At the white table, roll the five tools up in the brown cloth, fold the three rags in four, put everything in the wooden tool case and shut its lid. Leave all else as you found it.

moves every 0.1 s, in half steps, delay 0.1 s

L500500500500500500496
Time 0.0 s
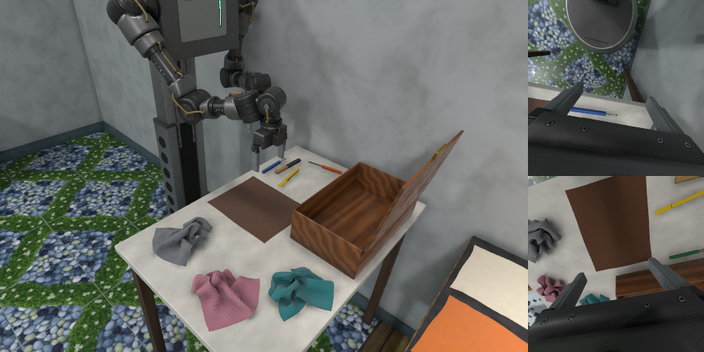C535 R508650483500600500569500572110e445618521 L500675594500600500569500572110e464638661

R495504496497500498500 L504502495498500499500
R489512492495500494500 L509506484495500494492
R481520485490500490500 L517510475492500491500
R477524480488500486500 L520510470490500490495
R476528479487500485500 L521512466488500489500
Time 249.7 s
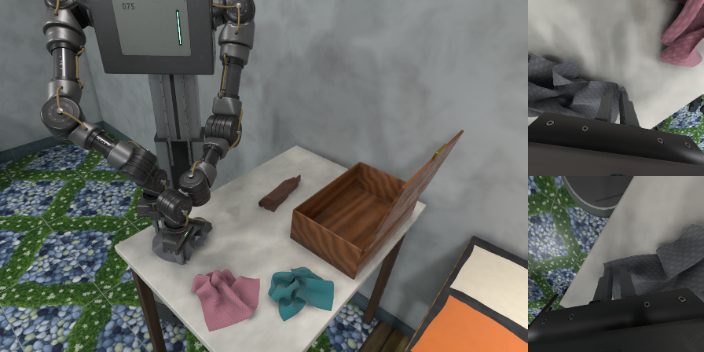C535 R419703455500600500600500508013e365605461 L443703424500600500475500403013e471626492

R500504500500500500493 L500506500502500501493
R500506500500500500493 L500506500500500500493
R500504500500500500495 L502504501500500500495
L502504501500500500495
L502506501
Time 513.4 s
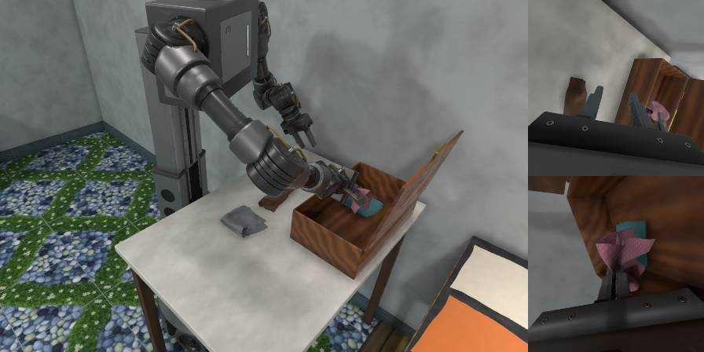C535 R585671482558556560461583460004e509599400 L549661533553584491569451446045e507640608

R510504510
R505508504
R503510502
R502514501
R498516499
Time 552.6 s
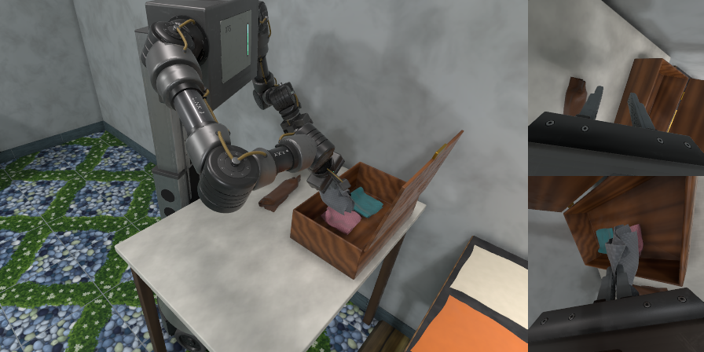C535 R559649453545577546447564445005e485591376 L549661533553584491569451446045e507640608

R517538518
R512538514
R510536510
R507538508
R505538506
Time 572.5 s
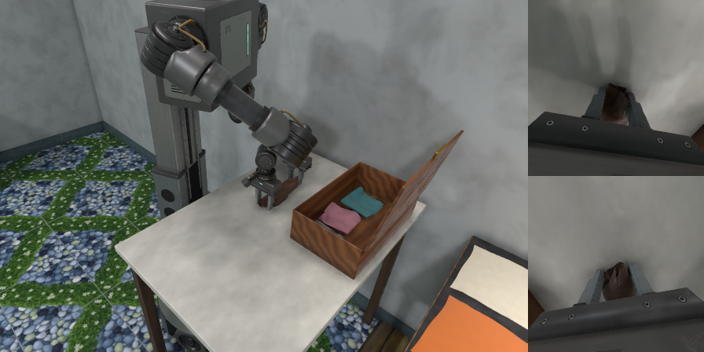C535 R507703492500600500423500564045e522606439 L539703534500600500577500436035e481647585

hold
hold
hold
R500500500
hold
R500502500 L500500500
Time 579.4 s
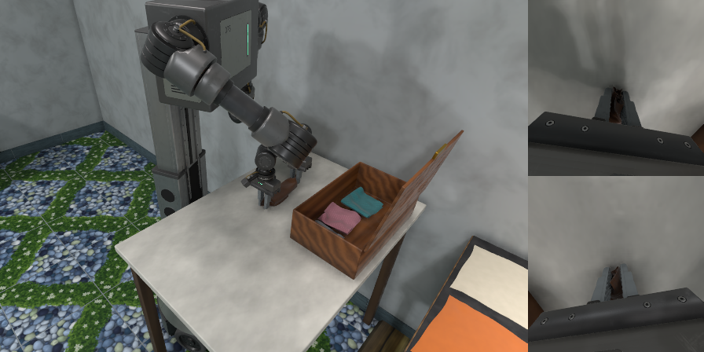C535 R506703492500600500423500564012e521606439 L539703534500600500577500436012e481647585

hold
hold
R500500500500500500494 L500502500500500500494
R500500500500500500494 L500502500500500500494
R500502500
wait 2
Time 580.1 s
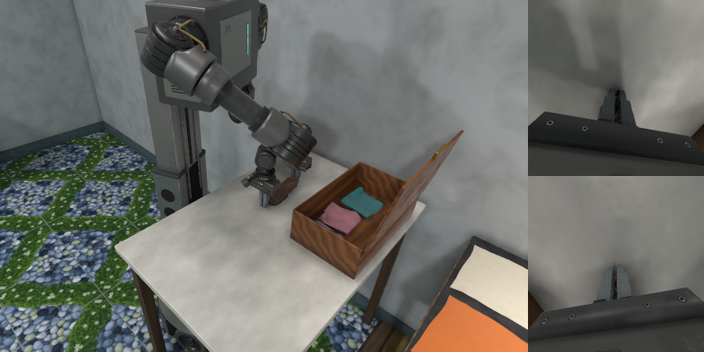C535 R506703492500600500423500564005e521606439 L539703534500600500577500436006e481647585

R500502500500500500490
hold
R500500500
hold
R500502500
hold
hold
hold
hold
R500500500
hold
R500502500
hold
hold
hold
hold
hold
R500500500
hold
R500502500
hold
hold
hold
hold
hold
R500500500
hold
R500502500
hold
hold
hold
hold
hold
R500500500
hold
R500502500
hold
hold
hold
hold
hold
hold
R500500500
hold
R500502500
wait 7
R500500500 L500500500
hold
hold
R500498500 L503498500
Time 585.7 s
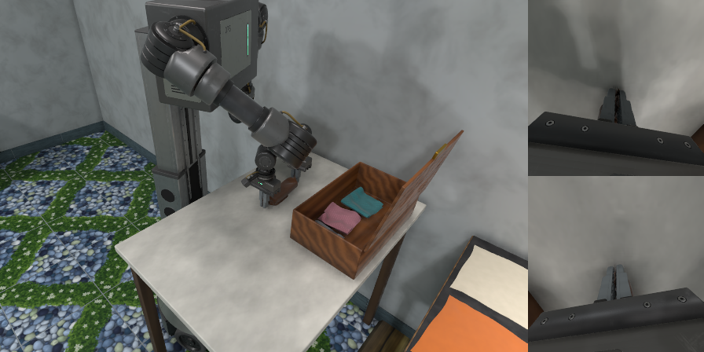C535 R506703493500600500423500564004e521606439 L539703533500600500577500436006e481647585

R501494498 L503494500
R501490498 L503490500
R501488498500500497500 L503488500500500497500
R501488498 L503486500
R501486498 L503486500
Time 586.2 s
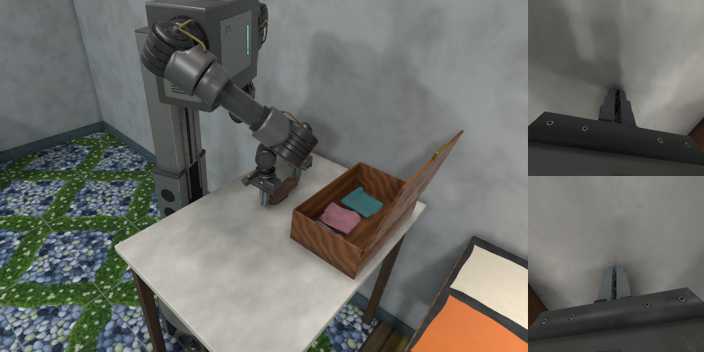C535 R507702492501600500423501564004e522606439 L539702533501600500577499436006e482647586

R503484500497500500500 L501484498498500499500
R503482500 L501482498497500498500
R502482501 L503482500
R502482501498500499500 L503484500500500497500
R503484500 L503484500500500497500
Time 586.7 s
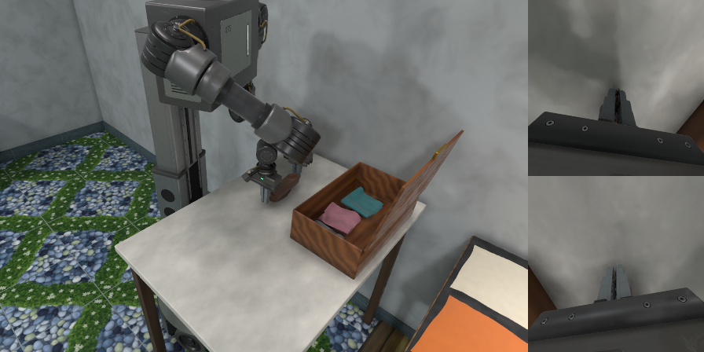C535 R507698492501600499423502564004e523603440 L540698533502600498577497436006e482647587

R503488500 L503488500
L502494501
hold
R498498499
hold
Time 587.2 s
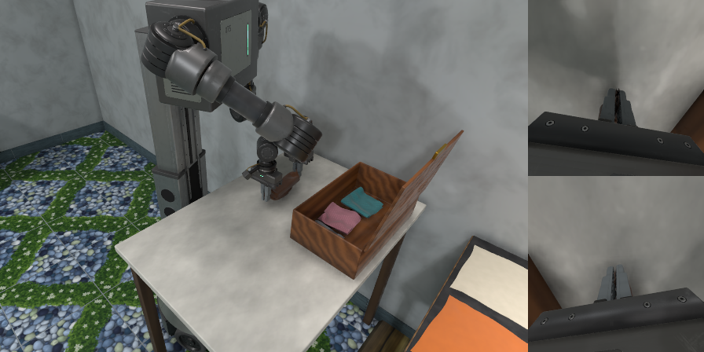C535 R508696492502600498423502564004e524602440 L540696533503600498577496436006e483647588

hold
R503496500497500500500 L501494498498500499500
R504492501 L501490496498500496500
R504484501497498500500 L504484495496500495500
R506480499497498500500 L505478496
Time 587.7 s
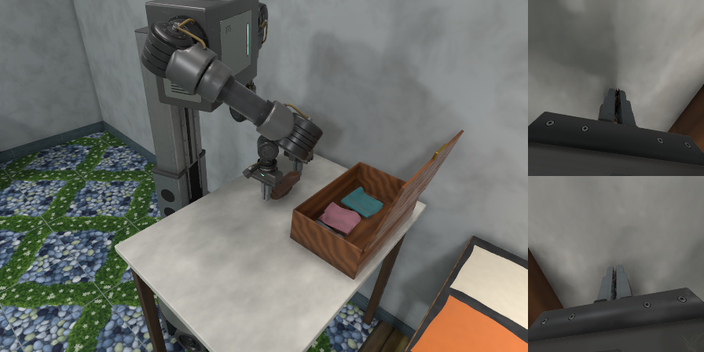C535 R508694492501600497423503564004e525601441 L540694533505600497576495436006e483647588

R508474499496500499500 L509472494498498496500
R512470497 L512470494496498495500
R514466495497500498500e519468512 L515468494496500495500
R514464495496500499500e525454517 L515466494496500495500
R515464494494500498500e527446523 L516464495498500493500
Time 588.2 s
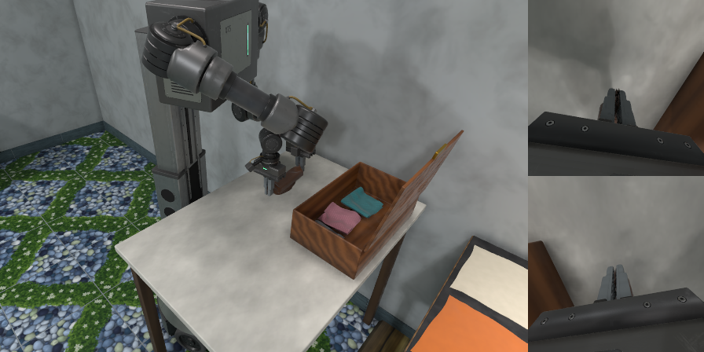C535 R511688492502600494423506564004e528596443 L543687531509599495576490436006e485647589

R516464495e521452519 L516464495498500493500
R515466494495500496500 L518466493496500495500
R515468494 L517466491496500495500
R517468491495500496500e515458514 L518466489496500495500
R518468489495502496500e518446519 L518468489496502495500
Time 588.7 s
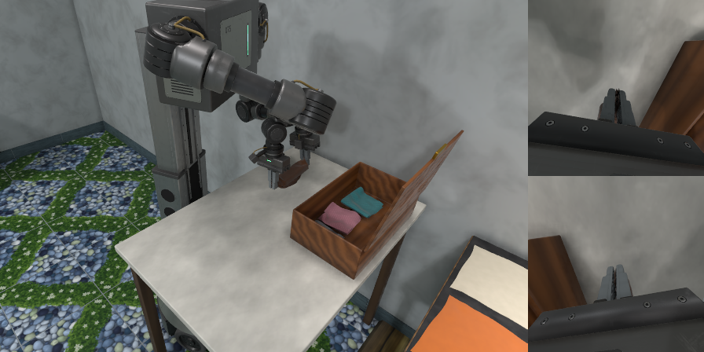C535 R514679490504599491423509564004e533586447 L547679530514599492576484437006e490647589

R519466492495502496500e515448519 L521468489495502494500
R519468492494502498500e511462508 L524468488495502494500
R521468489495502496500e508466503 L525466487496500492500
R521470486495502496500e508466503 L524470485498500493500
R527468485494502495500e510454510 L525468484498502493500
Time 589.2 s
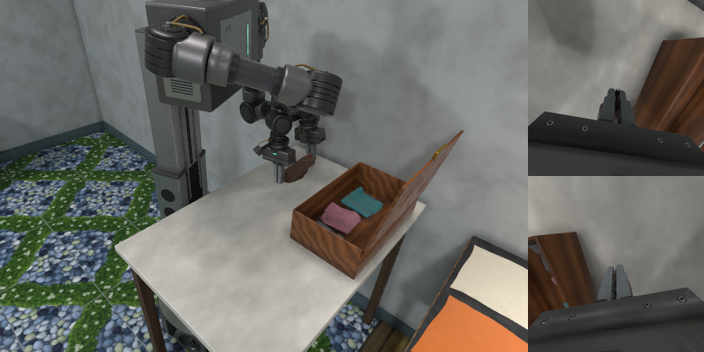C535 R519671488507599486425514564004e536575449 L553671527519597489574478437006e494647587

R527468485e509446512 L529468482496502495500
R531468483494502495500e510444507 L532468481496500495500
R532470481494502495500 L533470480496500495500
R531474483495502496500 L531474479498502493500
R526478482497502498500 L527478481
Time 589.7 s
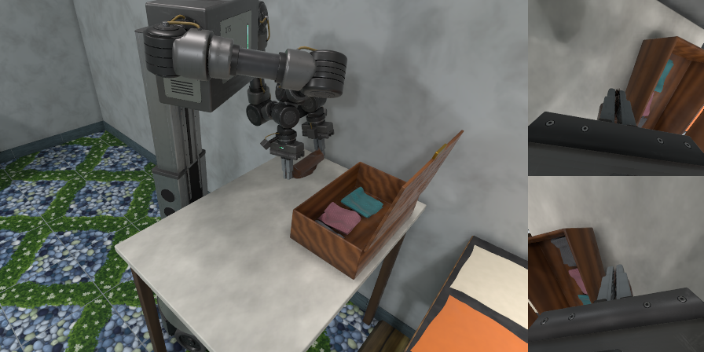C535 R527663483510598481427520565004e538562450 L561663522524596486572472437006e503647581

R518486486497502498500 L520484487498500496490
R514490491497500498500 L514488491
R508494496 L508494496
hold
hold
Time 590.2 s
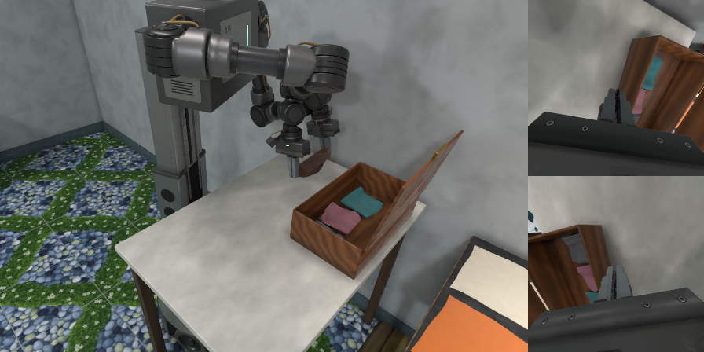C535 R530661481511597479427522565004e538560449 L565661520526595485572471437005e506647578

hold
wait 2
R506498495498502499500 L509500492498502499500
R517498488 L521500483500504497500
R527498478498502499500 L531498476
R532498474498502499500 L536498472
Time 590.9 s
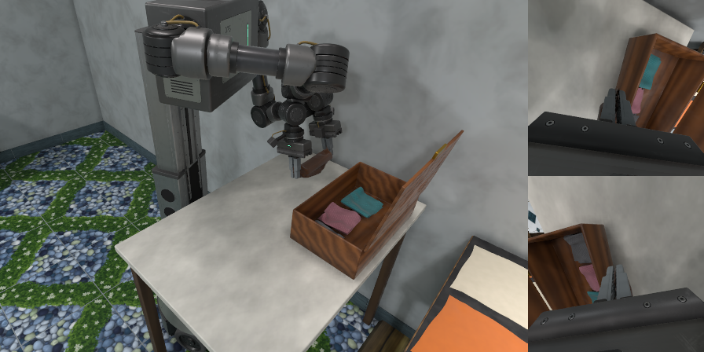C535 R532661480512597478428523565004e538559448 L567661518527595484570470436005e507647577

R537498471497502498500 L539498469500500497500
R542496472495502496500 L543498467
R543496470495502496500 L543496467499502494500
R544498468495502496500 L545496467
R543500467495502496500 L544498466
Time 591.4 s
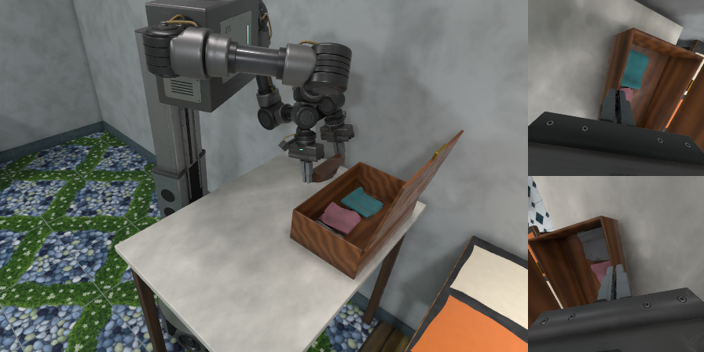C535 R542660472513596475429526566004e538558443 L577660510529595484569468435005e514645569

R541500466495502496500e499488484 L542498464500500497500
R541498466496502495500 L539498465499500494500
R539500469496500495500 L538498466
R537500468495500496500 L538500466498500496500
R537504468495500496500 L538504466498500496500
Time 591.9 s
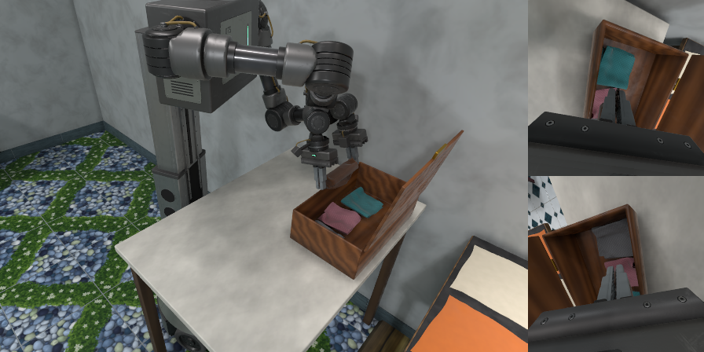C535 R552660464516595472431531565004e537556438 L587660501531594484568466435005e521642561

R538504466495502496500 L538506466498500496500
R537506468495502496500 L537506465498500496500
R537506468495502496500 L537506465
R534508468496500495500 L535506467498500496500
R533508470496500495500e498502493 L533508470
